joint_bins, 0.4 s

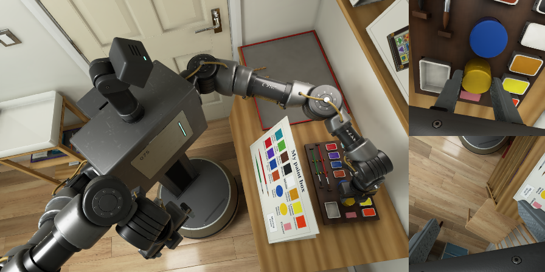R joints 143 26 -90 121 -83 52 -172, 354 -155 491, 0 0 -100, 0 100 0, 110. L joints 84 28 -107 51 -63 12 73, 670 342 64, 11 -11 -99, 69 73 0, 39. Torso joints 793. Base. Camera 533 -78 1178, -39 21 -90, 73 67 -16

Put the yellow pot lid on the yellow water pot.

128 128 128 128 128 128 128 255 128 128 128 129 128 127 128 126 128 128 128 128
